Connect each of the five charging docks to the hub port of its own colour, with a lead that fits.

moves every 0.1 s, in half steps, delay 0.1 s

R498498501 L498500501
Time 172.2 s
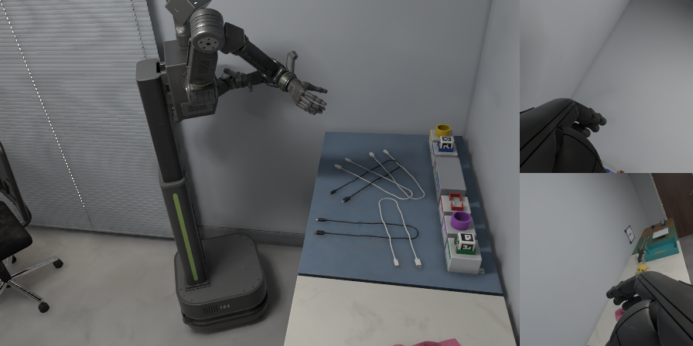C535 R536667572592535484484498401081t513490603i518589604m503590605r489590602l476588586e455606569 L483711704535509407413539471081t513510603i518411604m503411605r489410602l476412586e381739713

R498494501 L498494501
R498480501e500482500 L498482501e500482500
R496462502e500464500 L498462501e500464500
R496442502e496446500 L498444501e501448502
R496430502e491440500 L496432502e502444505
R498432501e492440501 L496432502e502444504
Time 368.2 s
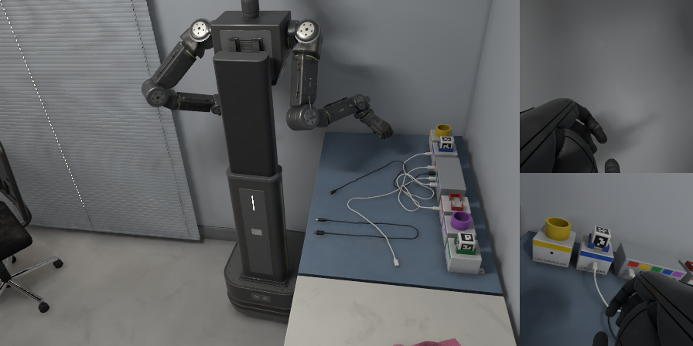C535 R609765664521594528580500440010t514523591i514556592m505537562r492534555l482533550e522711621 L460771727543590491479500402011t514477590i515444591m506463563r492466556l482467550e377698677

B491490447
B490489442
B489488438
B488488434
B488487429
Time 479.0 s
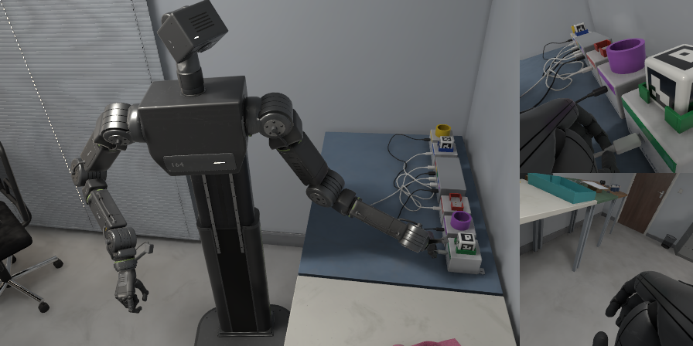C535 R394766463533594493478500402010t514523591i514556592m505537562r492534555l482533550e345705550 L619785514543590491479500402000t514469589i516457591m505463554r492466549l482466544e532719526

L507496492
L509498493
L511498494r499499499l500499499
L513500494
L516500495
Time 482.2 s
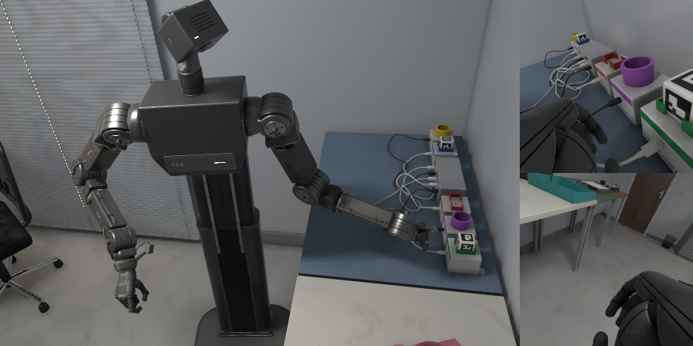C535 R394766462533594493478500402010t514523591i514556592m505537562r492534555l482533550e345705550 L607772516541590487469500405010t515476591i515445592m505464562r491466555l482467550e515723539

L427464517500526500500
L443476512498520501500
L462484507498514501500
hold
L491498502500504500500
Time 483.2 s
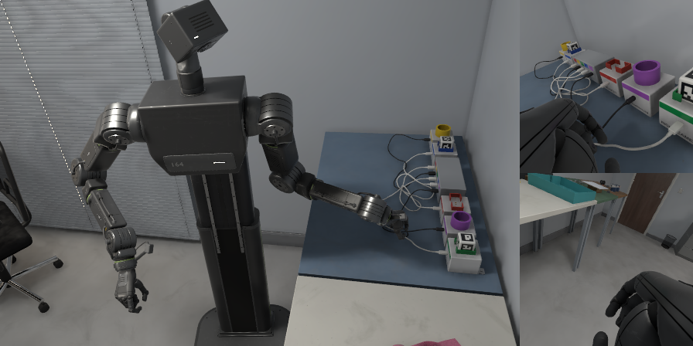C535 R394766463533594493478500402010t514523591i514556592m505537562r492534555l482533550e345705550 L594766518539590480454500411010t515476591i515445592m505464562r491466555l482467550e504721549

hold
hold
hold
hold
hold
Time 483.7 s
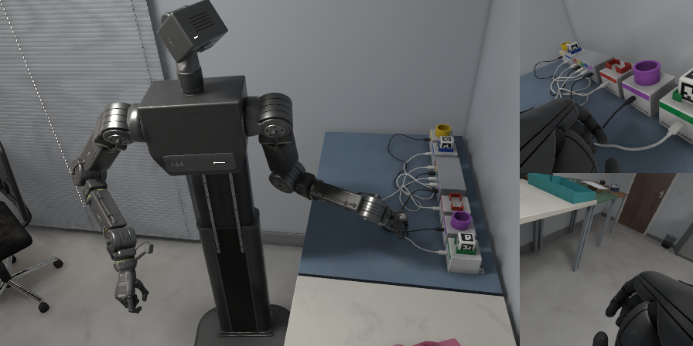C535 R394766463533594493478500402010t514523591i514556592m505537562r492534555l482533550e345705550 L594766518539590480454500411010t515476591i515445592m505464562r491466555l482467550e504721549

done
